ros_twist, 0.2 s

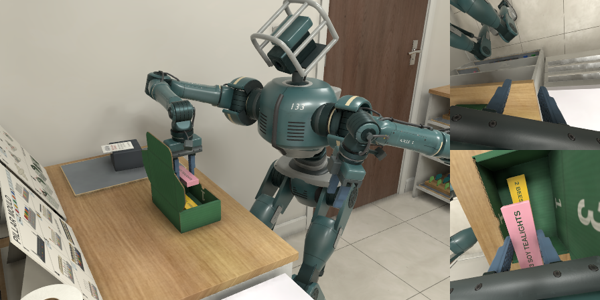R 428 -156 115, 0 -1 -100, 95 -32 0, 40. L 340 315 162, 0 -25 -97, 71 68 -18, 48. Base. Camera 1265 732 709, -70 -60 -39, -65 76 -1

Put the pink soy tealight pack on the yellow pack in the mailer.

right_twist: {linear: {x: 0.045, y: 0.094, z: -0.144}, angular: {x: 0.00, y: 0.00, z: 0.00}}
right_gripper: {position: 0.038}
left_twist: {linear: {x: 0.000, y: 0.000, z: 0.000}, angular: {x: 0.00, y: 0.00, z: 0.00}}
left_gripper: {position: 0.048}
cmd_vel: {linear: {x: 0.000, y: 0.000}, angular: {z: 0.00}}
